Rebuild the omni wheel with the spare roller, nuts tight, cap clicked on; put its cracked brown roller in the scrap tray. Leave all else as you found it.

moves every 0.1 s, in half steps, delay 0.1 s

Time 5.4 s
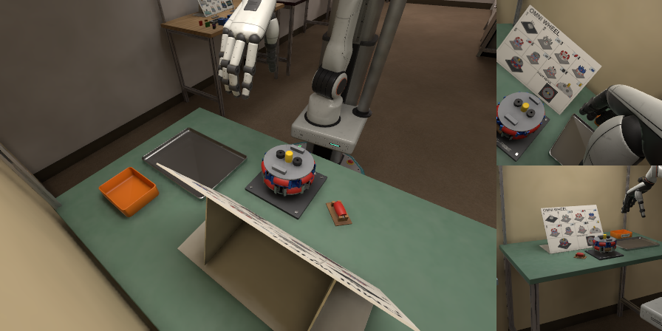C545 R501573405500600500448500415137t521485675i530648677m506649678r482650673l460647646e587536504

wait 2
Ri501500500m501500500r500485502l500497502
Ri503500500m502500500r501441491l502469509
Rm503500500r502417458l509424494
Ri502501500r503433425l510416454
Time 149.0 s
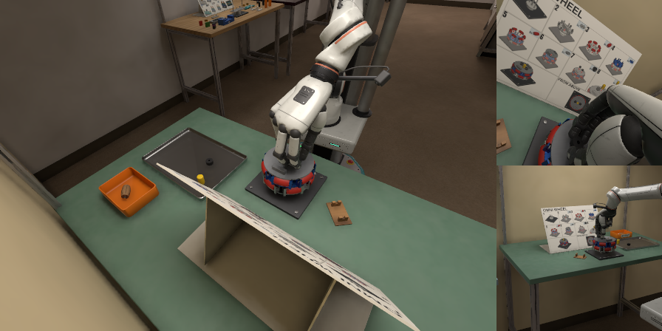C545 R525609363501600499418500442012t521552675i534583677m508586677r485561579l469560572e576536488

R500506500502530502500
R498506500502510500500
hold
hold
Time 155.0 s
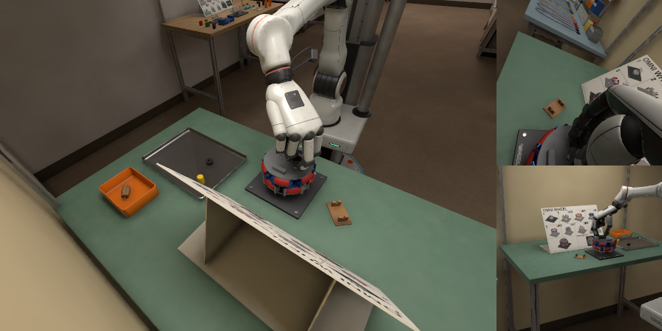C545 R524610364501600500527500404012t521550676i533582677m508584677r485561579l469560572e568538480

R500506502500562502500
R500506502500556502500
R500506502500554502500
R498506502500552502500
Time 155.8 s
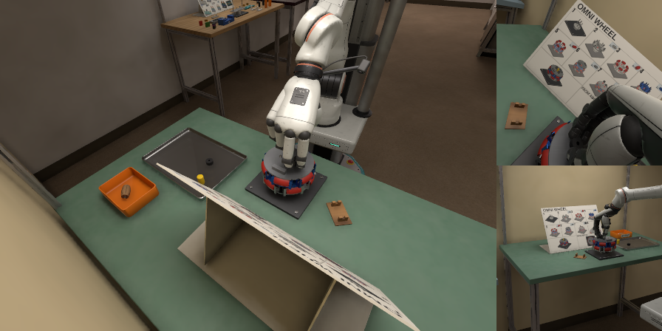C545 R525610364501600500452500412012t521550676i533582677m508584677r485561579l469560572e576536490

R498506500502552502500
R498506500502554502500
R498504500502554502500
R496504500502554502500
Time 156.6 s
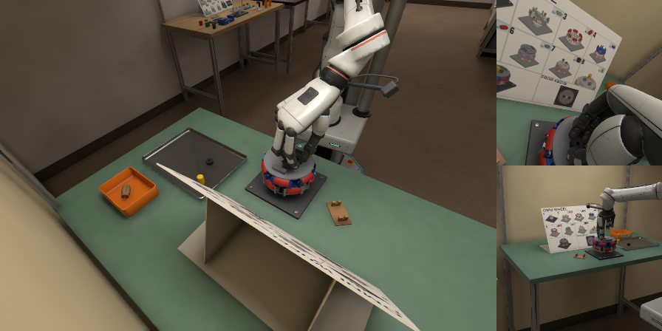C545 R525610363500600499408499460012t521550676i533582677m508584677r485561579l469560572e576537483

hold
R496498502
R498492502
R498492502
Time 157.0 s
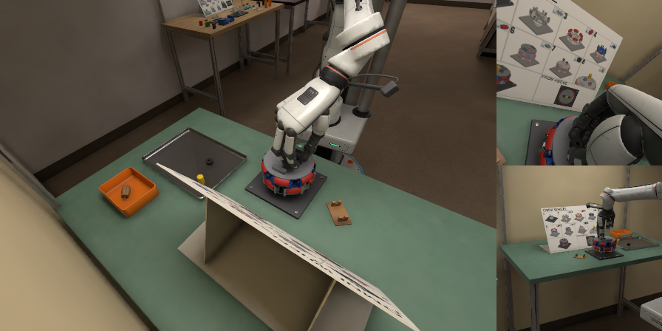C545 R525610363500600500408500460013t521550676i533582677m508584677r485561579l469560572e576537483

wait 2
Rt500508497i499498499m500495498
Rt500499500i500499500m500499500
Ri500501500m500501500
Rt500499500i500502500m500502500
Rt500499500i500503500m500503500
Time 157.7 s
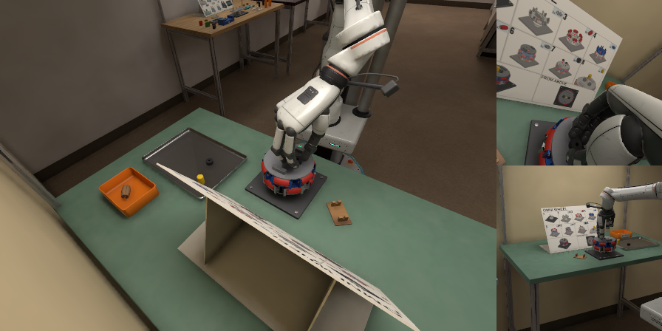C545 R525609363500600500408500460017t521547677i533584677m508586677r485561579l469560572e576537483

Rt500498500i500503500m500503500
Rt500495499i500505500m500504500r500497504l501497503
Rt500496500m500502501r501496505l500498504
Ri500503501r500497509l501498508
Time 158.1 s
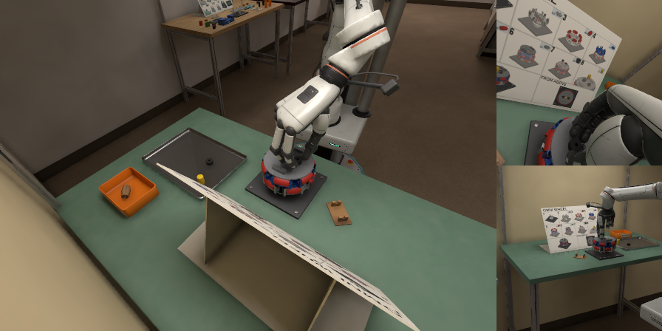C545 R525609363500600500408500460026t521543676i533589677m508590678r486558583l469557575e576537483

Rr500499507l501499505
R500498502500484500500m501500500r500499505
R500498502500456500500r500500503l500500502
R498498504500434498500m500501500r500500503l500500502
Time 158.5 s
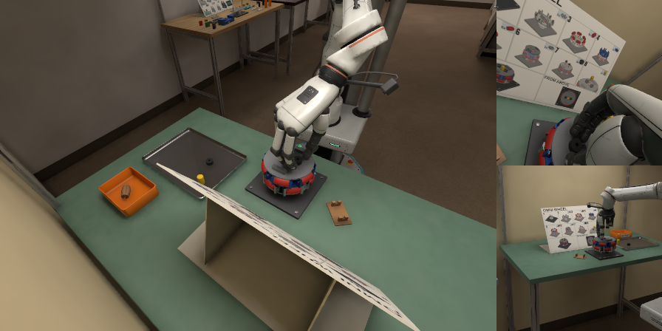C545 R525609363500600500416500446028t521542677i533590678m509590678r486557591l469556581e576536485

R498498504500432498500r500500503l500500502
R498498504498438500500r500500502l501500502
R500498504496444500500i500501500
R498496504496446498500l501499502
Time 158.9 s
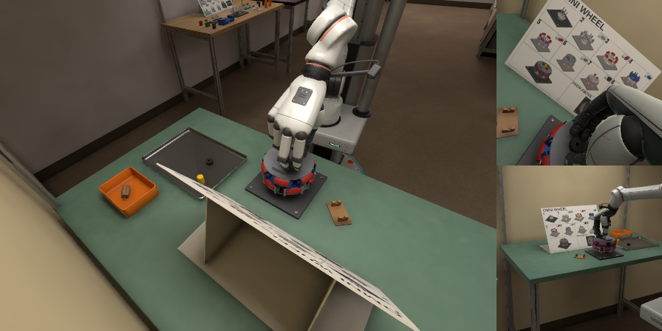C545 R525610364500600501450501414028t521542677i533590678m509591678r486557593l470556583e576536490

R498496504498448498500
R498496502498450498500
R498496502498450498500
R498498504498448498500
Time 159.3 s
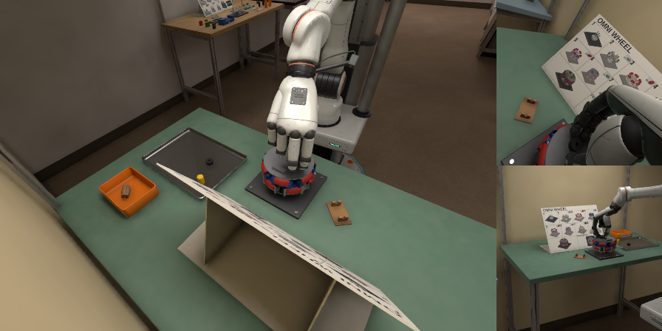C545 R525609364499600501486501401028t521542677i533591678m509591678r486557594l470555585e574536488

R500498502498444498500
R500498502498438498500
R498498502500434498500
R498496500500442498500t501498500i500502500m500502500
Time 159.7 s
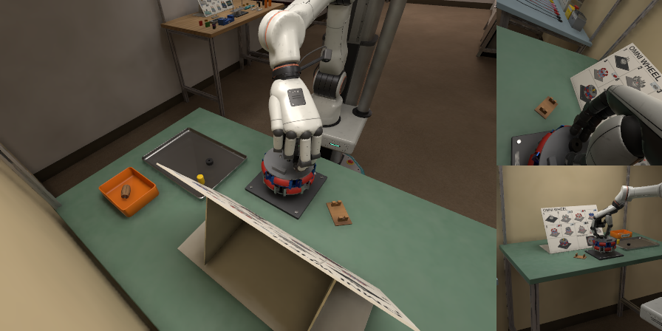C545 R524609364498600500532500405028t521542677i533591678m509591678r486557594l470555585e568538480

R502490494500466496500
R510490490
R522502488
R532512489
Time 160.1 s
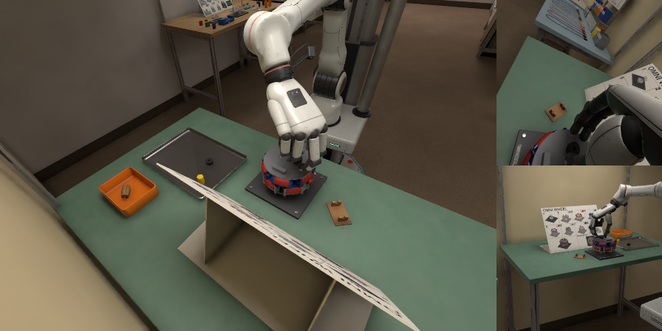C545 R526608362500600500545500411034t521538677i533593678m509593678r486557594l470555585e565539475

R532510485
R526504476t500505499
R510500470t499507499
R495498468t498508499
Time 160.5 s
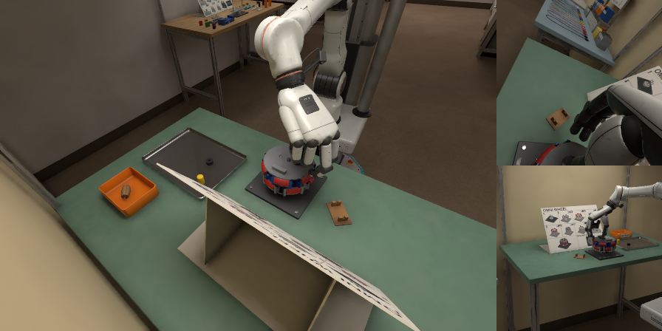C545 R532610358500600501545501411036t525536677i533593678m509593678r486557594l470555585e565540473

R478498474t496508499
R466500485t493504499
R462500505t492500499
R466496521t493495500
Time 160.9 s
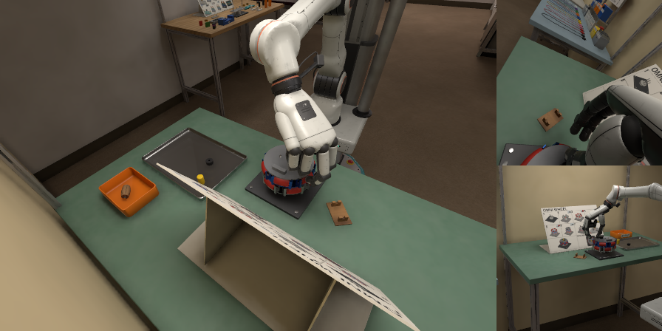C545 R528610353500600501545500411024t523549675i533593678m509593678r486557594l470555585e562541469

R471488532t496491502
R483484536t499487503
R503490538t502487503
R520500530t504492501
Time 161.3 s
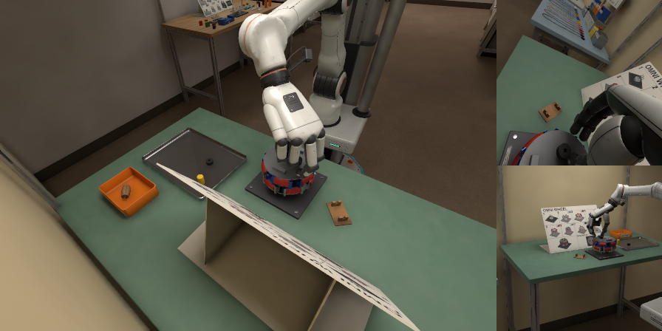C545 R523608360500600500545500411033t517539677i533593678m509593678r486557594l470555585e563540473

R530508512t503500500
R534512497t503503500
R530508484
R524502476t501506499
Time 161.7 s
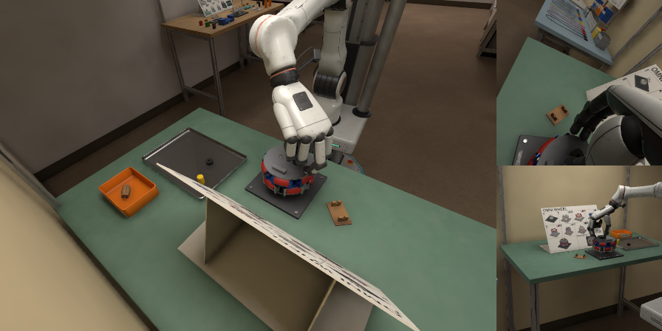C545 R529610361500600500545500411038t521534678i533593678m509593678r486557594l470555585e565539476

R511500468t500508499
R495500468t498510498
R478498474t496508498
R466498487t494504499
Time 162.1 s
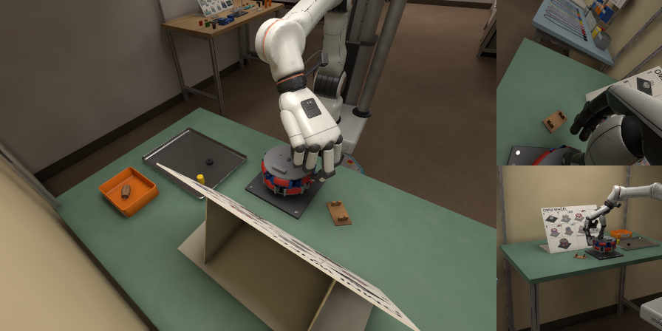C545 R531610355500600501545500411029t526543676i533593678m509593678r486557594l470555585e564540472

R462498505t494499500
R466496519t495495501
R471490532t496491502
R481484538t499487503
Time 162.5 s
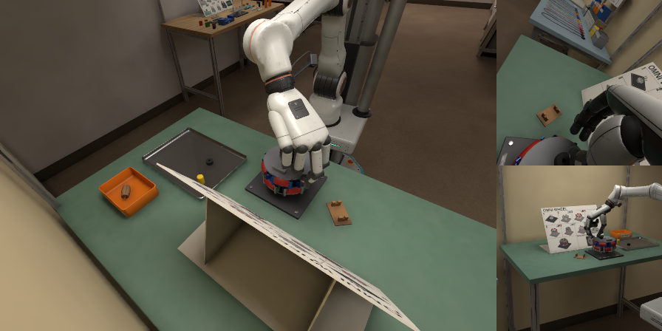C545 R524609356500600500545500411021t517551674i533593678m509593678r486557594l470555585e562541470

R503488538t502485503
R520498530t504489502
R530508512t503498501
R532514497t502502500
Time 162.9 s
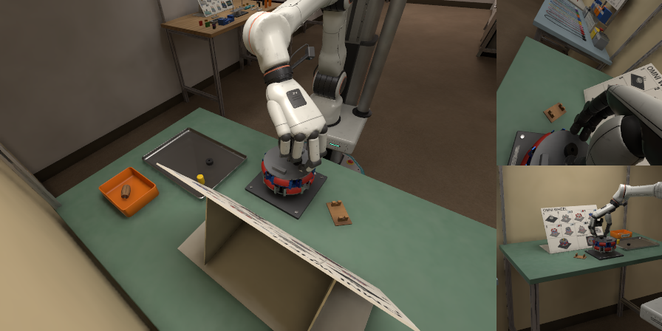C545 R527608362500600499545499411036t520536677i533593678m509593678r486557594l470555585e565539476

R530510484t501504500
R524502476t501506499
R510498470t500508499
R495498468t498509498
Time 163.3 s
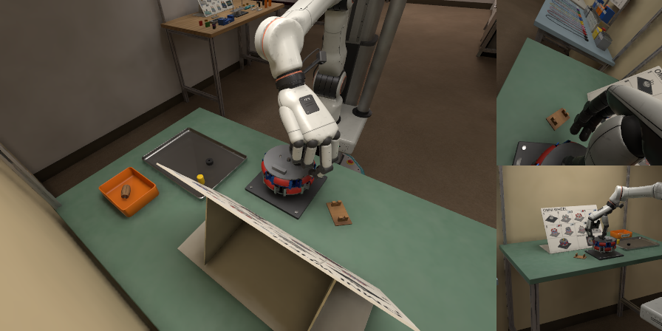C545 R532610358500600500545500411037t524535678i533593678m509593678r486557594l470555585e566539475

R476498474t496507498
R464500487t494503499
R464498505t494499500
R468496521t494495501
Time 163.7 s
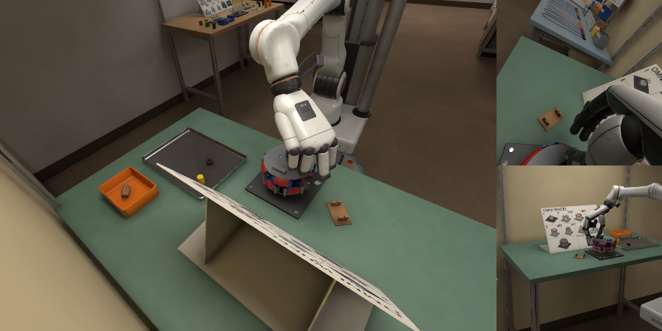C545 R527610354500600500545500411022t522550674i533593678m509593678r486557594l470555585e562541469

R471488532t496491502
R479482538t499486503
R501488538t502485503
R520500530t503491502
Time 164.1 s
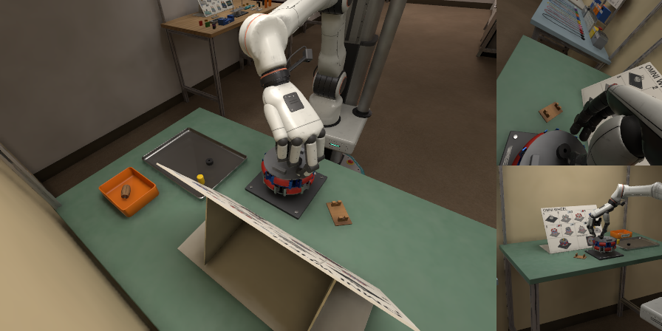C545 R524608361500600500545499411033t518539676i533593678m509593678r486557594l470555585e563540473

R530508512t503499501
R532514495t502503500
R530510484
R524502476t501506499
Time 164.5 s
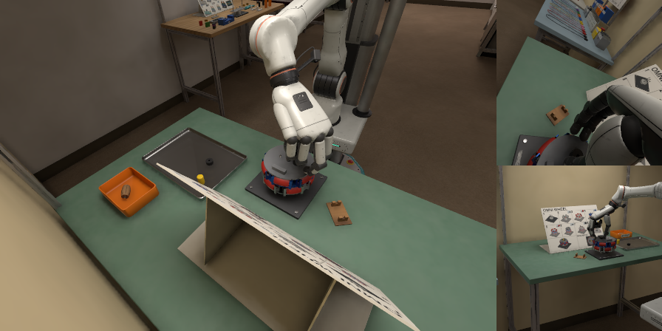C545 R530610361500600500545500411038t521534678i533593678m509593678r486557594l470555585e566539475

R510500470t500508498
R495498468t499510498
R478498474t496508498
R466498485
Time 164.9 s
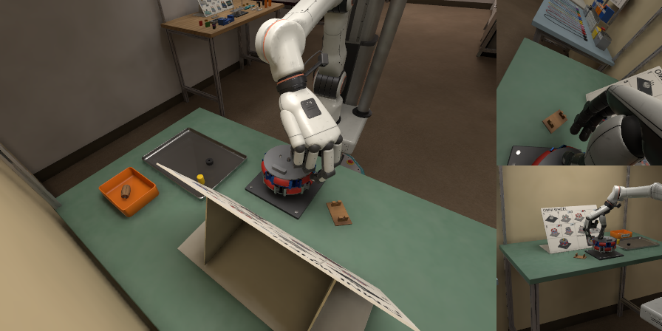C545 R531610355500600501545500411029t526543676i533593678m509593678r486557594l470555585e564540472

R462498505t494499500
R466496521t496495501
R471488532t496491502
R479480536t499486503
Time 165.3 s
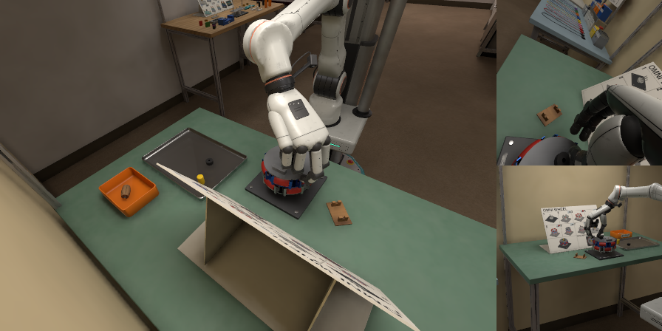C545 R524609356500600500545500411020t518552673i533593678m509593678r486557594l470555585e562541469

R491482534t502485504
R498490526t503492502
R500494514t502500500
hold
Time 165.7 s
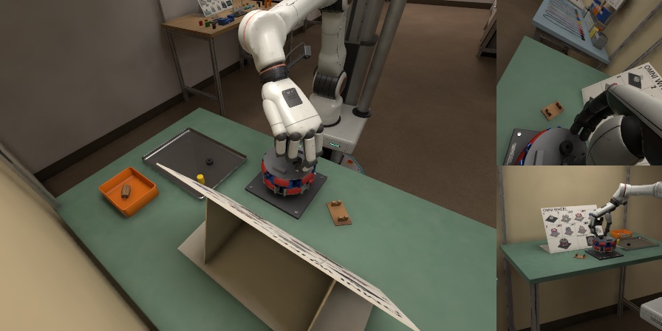C545 R523607362500600499545499411035t520537677i533593678m509593678r486557594l470555585e563540474

R500498502t501503500
hold
R504500502t501501500
R512502506
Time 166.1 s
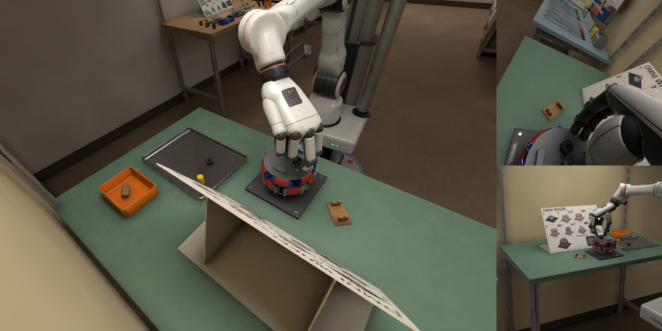C545 R523607362500600500545500411032t521540677i533593678m509593678r486557594l470555585e563540474

R520508506
R528514500
R532516493
R532510485
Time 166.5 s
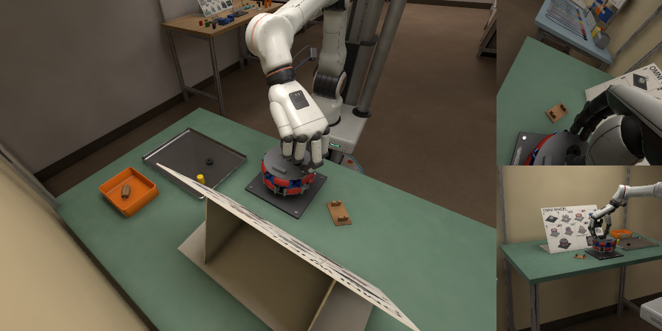C545 R528609362500600500545500411037t521536677i533593678m509593678r486557594l470555585e565539475

R526504474t501505499
R513500468t500508499
R495498468t498509498
R476496474t495507498
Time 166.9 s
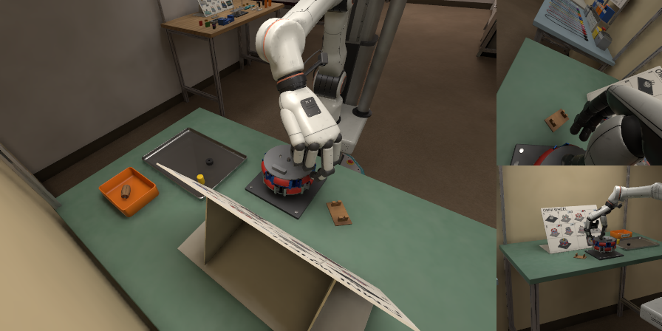C545 R532610356500600501545500411031t526541677i533593678m509593678r486557594l470555585e564540472

R464498487t493503499
R462500505t493499500
R468496519t495495501
R471488532t497491502
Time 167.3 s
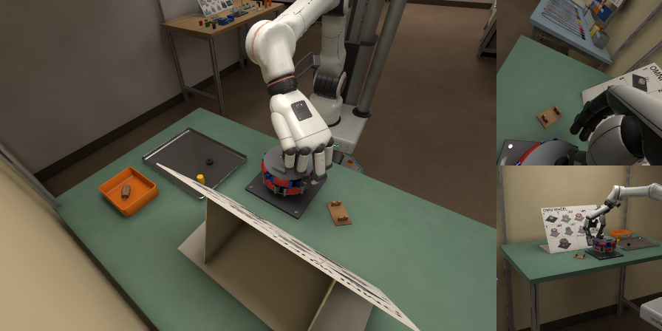C545 R525610355500600500545500411022t519550674i533593678m509593678r486557594l470555585e561542469

R483482538t500488503
R503488538t502488503
R520498528t503494501
R530508510t503500500
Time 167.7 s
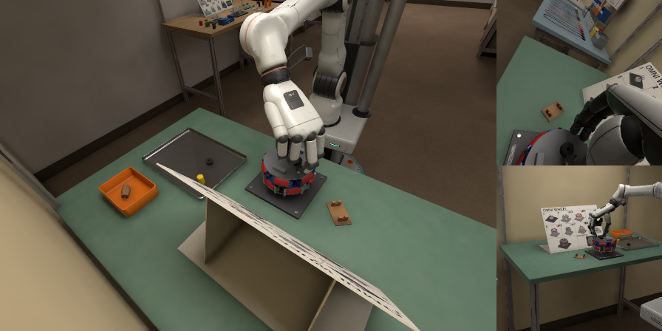C545 R525608362500600499545499411035t519537677i533593678m509593678r486557594l470555585e564539475

R532516495t502502500
R530510484t501503500
R526504476t501506499
R511500468t500509498
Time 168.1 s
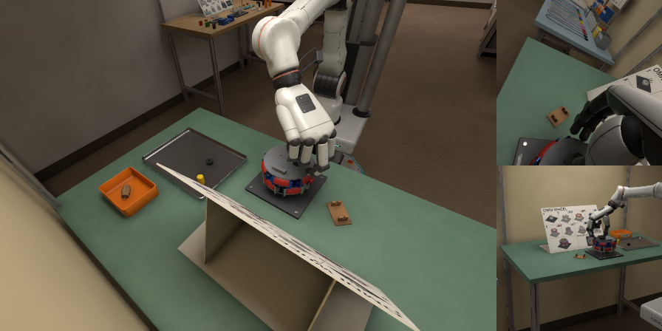C545 R531610359500600500545500411039t523533678i533593678m509593678r486557594l470555585e565539475

R495500468t498510498
R476498474t496508498
R464498487t493504499
R462498505t494499500
